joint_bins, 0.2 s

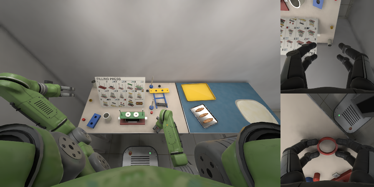R joints -6 -37 38 89 145 109 17, 324 -170 841, 0 0 -100, -70 72 0, 41, tips 18 -28 131, 18 28 131, -18 28 131, -18 -29 131. L joints 48 -15 75 79 138 155 -9, 439 458 1199, 50 1 -87, 0 100 1, 58, tips 19 37 147, 18 -37 147, -18 -37 146, -18 37 147. Torso joints 843. Base. Camera 103 1 1678, 56 0 -83, -1 -100 0

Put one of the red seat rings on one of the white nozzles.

128 128 128 128 128 128 128 45 128 128 128 128 127 128 128 127 128 128 129 128 128 128 128 128 128 128 128 117 128 128 128 128 128 128 128 128 128 128 128 128 128 128 128 128
